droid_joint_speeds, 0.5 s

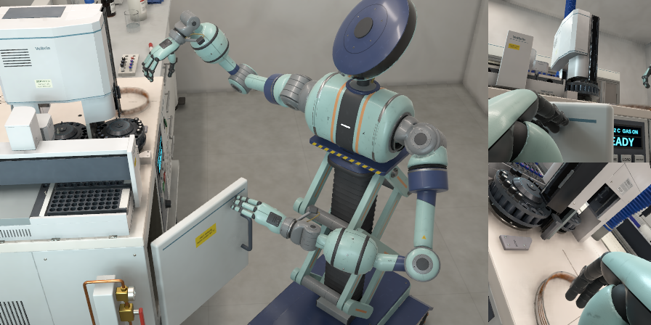R joints -40 64 98 103 76 -100 -15, 252 -694 493, 10 -18 -98, 98 -18 13, 62, tips 15 8 125, 21 86 126, 4 85 125, -12 86 122. L joints 39 29 -72 110 125 -7 -42, 385 -147 270, -21 -88 -43, -58 46 -67, 96, tips 15 12 123, 21 -106 124, 4 -106 125, -13 -107 122. Torso joints 336. Camera 1428 771 1441, -60 -55 -58, -67 75 -1

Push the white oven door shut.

[0.00, 0.00, 0.00, 0.00, 0.00, 0.00, 0.00, 0.35, 0.000, 0.000, 0.000, 0.000, 0.000, 0.000, 0.000, 0.000, 0.000, 0.000, 0.000, 0.000, 0.65, -0.66, -0.63, -0.59, -0.03, 0.56, 0.13, 0.00, 0.000, 0.000, 0.000, 0.000, 0.000, 0.000, 0.000, 0.000, 0.000, 0.000, 0.000, 0.000, 0.000]
